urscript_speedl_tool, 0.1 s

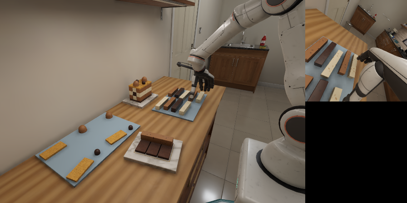R 301 426 914, 0 100 -1, 63 1 78, 136, tips 21 -23 171, 29 154 175, 6 157 173, -18 158 168, -40 155 141. Base. Camera 509, 0 47 88, 100 1 0

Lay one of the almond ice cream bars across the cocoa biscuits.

speedl(in_tool([0.001, 0.183, 0.040, 0.03, -0.01, -0.48]), a=5)
rq_move(0)
set_thumb([0.000, 0.000, 0.000])
set_index([0.000, 0.000, 0.000])
set_middle([0.000, 0.000, 0.000])
set_ring([0.000, 0.000, 0.000])
set_little([0.000, 0.000, 0.000])
set_base([0.000, 0.000, 0.00])
